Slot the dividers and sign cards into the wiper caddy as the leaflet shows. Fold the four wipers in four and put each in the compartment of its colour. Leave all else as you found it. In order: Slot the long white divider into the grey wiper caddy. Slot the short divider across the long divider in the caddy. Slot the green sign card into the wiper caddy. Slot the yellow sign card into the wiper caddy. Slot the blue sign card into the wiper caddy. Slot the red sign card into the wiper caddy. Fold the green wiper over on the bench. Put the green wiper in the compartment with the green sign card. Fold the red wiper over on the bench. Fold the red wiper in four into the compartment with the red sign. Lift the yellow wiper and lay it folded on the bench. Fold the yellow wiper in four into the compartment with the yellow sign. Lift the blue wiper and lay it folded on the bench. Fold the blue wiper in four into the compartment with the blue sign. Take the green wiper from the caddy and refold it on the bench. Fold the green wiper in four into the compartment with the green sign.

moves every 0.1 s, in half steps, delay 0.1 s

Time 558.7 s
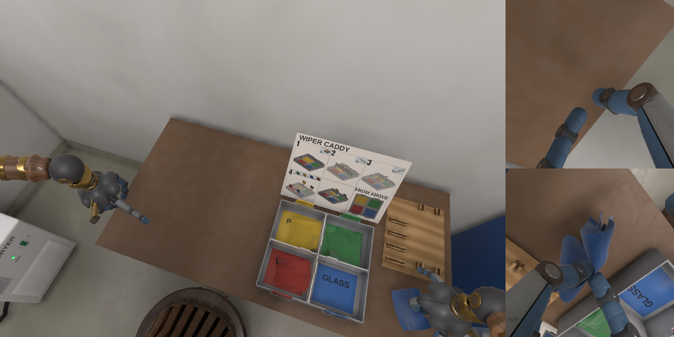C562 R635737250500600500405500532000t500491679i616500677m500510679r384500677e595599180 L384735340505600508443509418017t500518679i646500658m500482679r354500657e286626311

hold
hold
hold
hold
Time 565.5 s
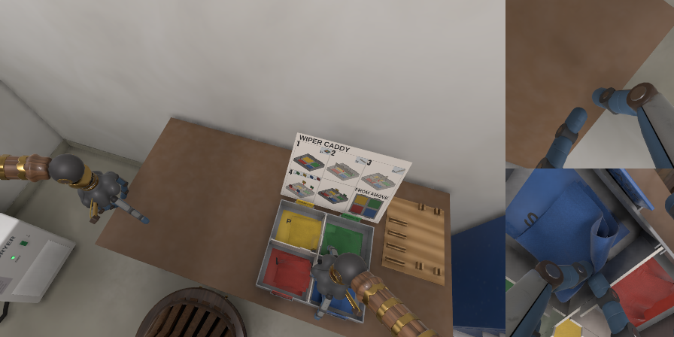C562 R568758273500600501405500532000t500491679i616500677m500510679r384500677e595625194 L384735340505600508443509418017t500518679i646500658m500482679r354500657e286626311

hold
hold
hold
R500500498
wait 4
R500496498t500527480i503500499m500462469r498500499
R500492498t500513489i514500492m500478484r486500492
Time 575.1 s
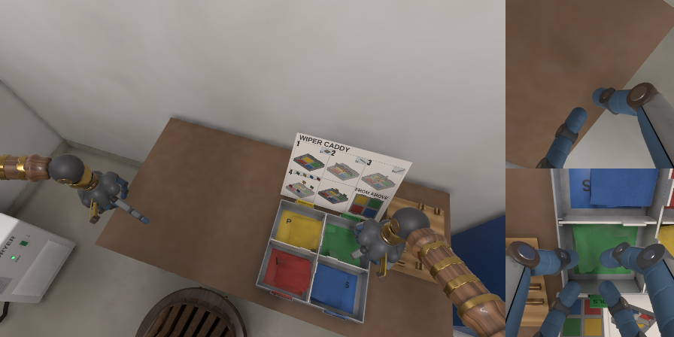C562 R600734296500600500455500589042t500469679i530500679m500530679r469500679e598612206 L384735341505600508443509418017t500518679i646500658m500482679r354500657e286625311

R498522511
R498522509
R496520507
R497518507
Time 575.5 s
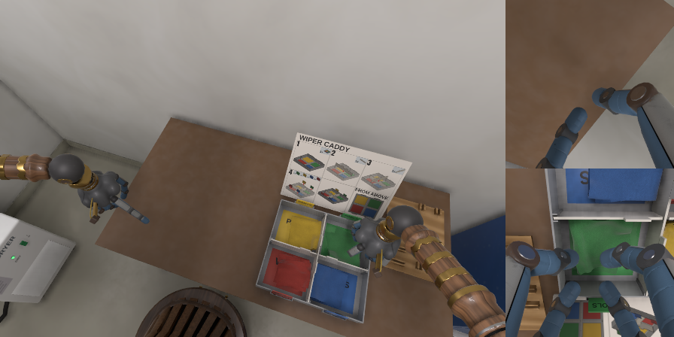C562 R600740299500600500455500589042t500469679i530500679m500530679r469500679e597616209 L384735340505600508443509418017t500518679i646500658m500482679r354500657e286626311

R499514506
R499512504
R499510502
R499508502
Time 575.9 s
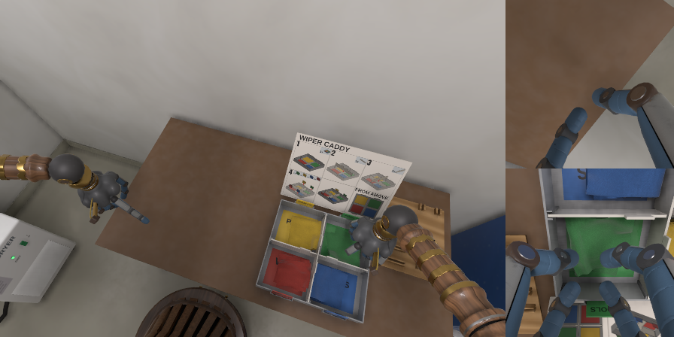C562 R600743300500600500455500589042t500469679i530500679m500530679r469500679e597618211 L384735341505600508443509418017t500518679i646500658m500482679r354500657e286626311

R499506502
R498504500
hold
R498498499
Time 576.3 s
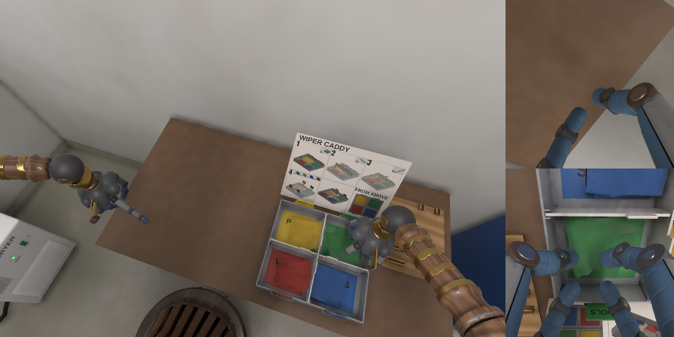C562 R600745301500600500455500589042t500469679i530500679m500530679r469500679e597619211 L384735340505600508443509418017t500518679i646500658m500482679r354500657e286626311

hold
hold
R498502500
R498508500
R496518501
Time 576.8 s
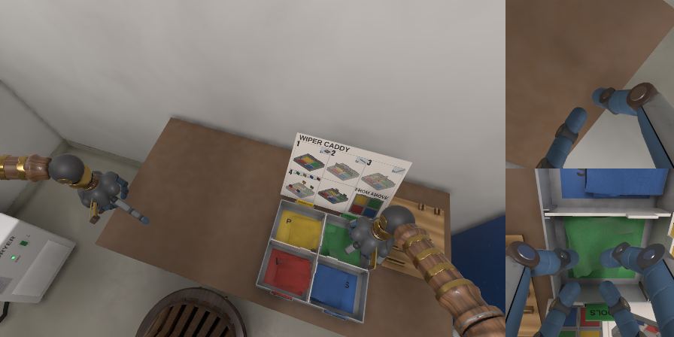C562 R600746301500600500455500589042t500469679i530500679m500530679r469500679e596620212 L384735340505600508443509418017t500518679i646500658m500482679r354500657e286626311

R496526501e496516517
R497532503e494520520
R497534505e492528520
R497538503e492528516
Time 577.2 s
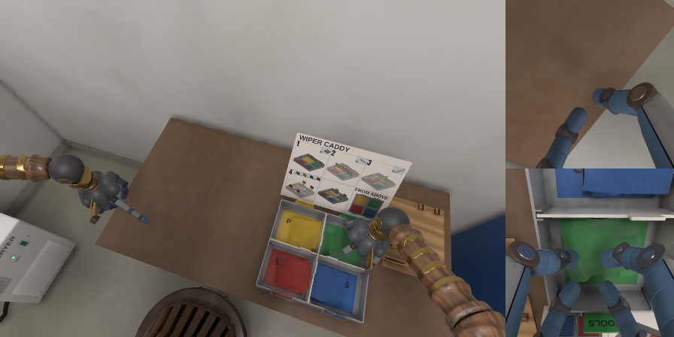C562 R599753302500600500455500589042t500469679i530500679m500530679r469500679e595625215 L384735341505600508443509418017t500518679i646500658m500482679r354500657e286625311

R496538501e492528516
R498536499e491528514
R498536499e491528514
R498534499e491526514
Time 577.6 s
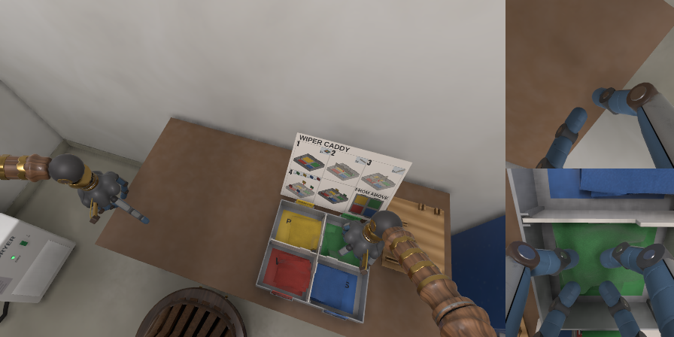C562 R599762302500600500455500589042t500469679i530500679m500530679r469500679e593631217 L384735340505600508443509418017t500518679i646500658m500482679r354500657e286626311

R500528498
R498518499
R498510499
hold
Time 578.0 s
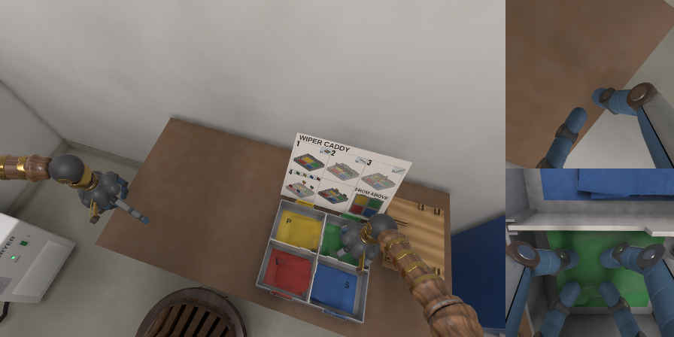C562 R599767302500600500455500589042t500469679i530500679m500530679r469500679e592634219 L384735341505600508443509418017t500518679i646500658m500482679r354500657e286626311

hold
hold
R500500498
hold
R498502499
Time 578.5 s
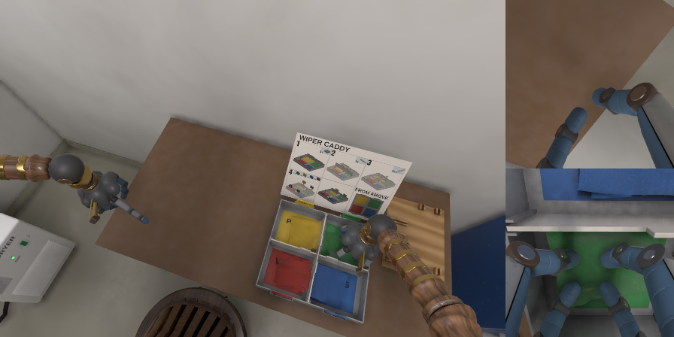C562 R599768302500600500455500589042t500469679i530500679m500530679r469500679e592634219 L384735340505600508443509418017t500518679i646500658m500482679r354500657e286626311

R498504499
R498506499
R498506499
R498506499
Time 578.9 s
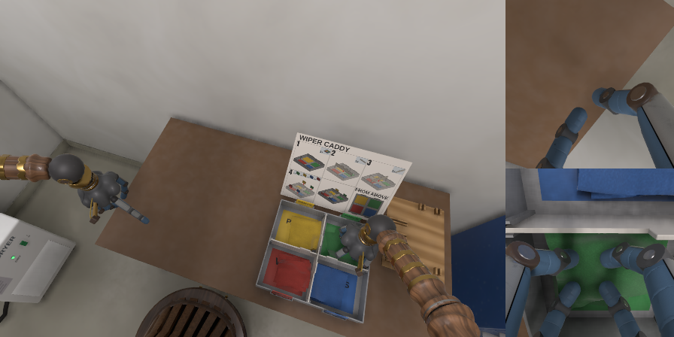C562 R599769302500600500455500589042t500469679i530500679m500530679r470500679e592635219 L384735340505600508443509418017t500518679i646500658m500482679r354500657e286626311

R500506498
R500506498
R500506498
hold
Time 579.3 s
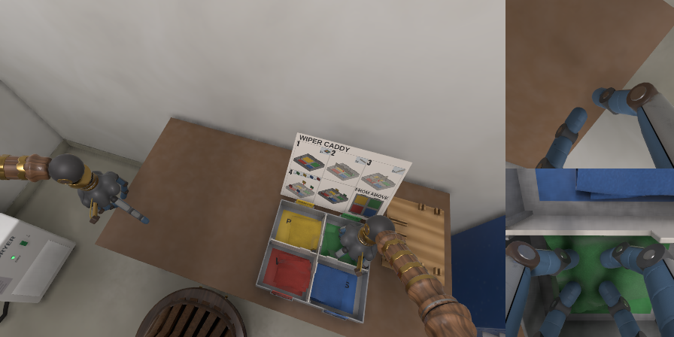C562 R599770302500600500455500589041t500469678i530500679m500530679r471500678e591636219 L383735340505600508443509418017t500518679i646500658m500482679r354500657e286626311

R500504498r498500501
Rt500500501m499501500
Rm499502500
Rr497500502
hold
Rt500503500i497500500m499499501r500500502
R500506498t500505500i495500500m500497501r503500501
Rt500505500i495500500m500496501r504500501
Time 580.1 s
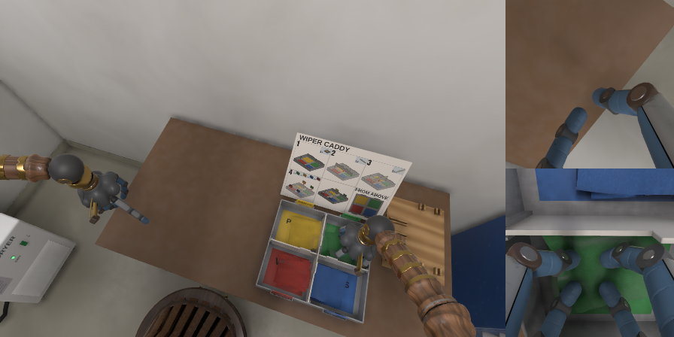C562 R599770303500600500455500589039t500471679i529500679m500530679r472500679e591637219 L383735340505600508443509418017t500518679i646500658m500482679r354500657e286626311

R497508497t500505500i494500500m499495500r504500500
Rt500506500i494500500m499494500r505500500
Rt500506500i494500500m499494500r500501500
Rt500506500i494500500m499494500
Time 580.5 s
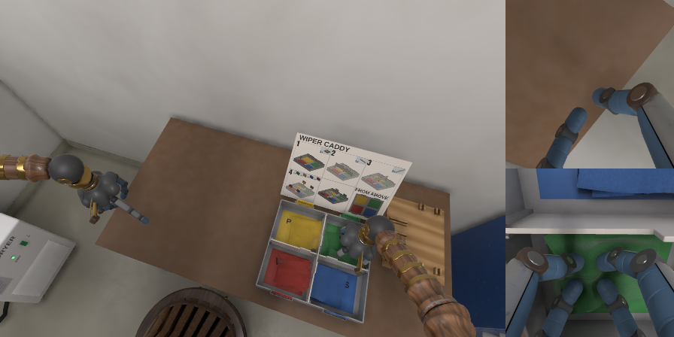C562 R599770303501600501455500589027t500478680i522500679m501524679r474500679e591637219 L383735340505600508443509418017t500518679i646500658m500482679r354500657e286626311

Rt500507499i494500499m499494499
Rt500502499i493500499m499494499
Ri494500500m499494500r500499500
Ri494500500m500495500
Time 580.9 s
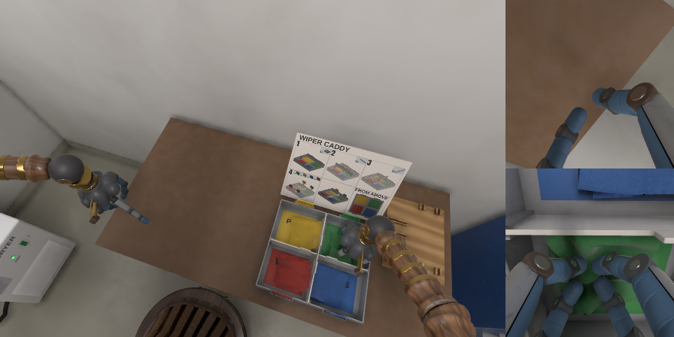C562 R599771303501600501455500589018t500481679i516500680m500518679r473501679e591637219 L383735340505600508443509418017t500518679i646500658m500482679r354500657e286626311

Ri494500499m500494500
Ri493500499m500500499
Ri493500499
Ri492500501
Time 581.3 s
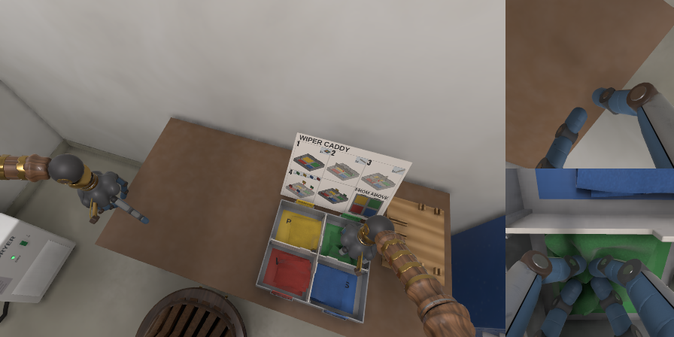C562 R599770303500600501455500589016t500481679i511500680m500517679r473499679e591637219 L383735341505600508443509418017t500518679i646500658m500482679r354500657e286626311

Rt500505497i488500496m500493496r507501497
Rt500516491i476500482m500476487r523500488
Rt500525484i465500467m500464475r536500477
Rt500525483i463501464m501463471r536500475
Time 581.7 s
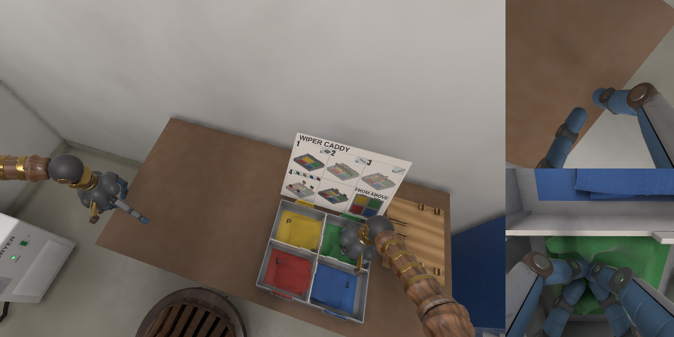C562 R599771303500600500455500589004t500487676i503500677m499511676r484499674e591637220 L383735341505600508443509418017t500518679i646500658m500482679r354500657e286626311

Ri465500468r529501479
Rm501466473
hold
R499502496
R499500496
R500496498
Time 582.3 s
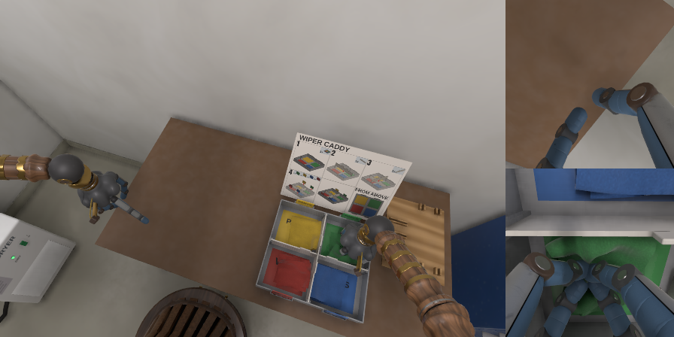C562 R599771303500600500455500589004t500487676i503499677m499511676r485499673e591637219 L383735341505600508443509418017t500518679i646500658m500482679r354500657e286626311

R500490498
R498484499
R498480500
R499478502e503486505
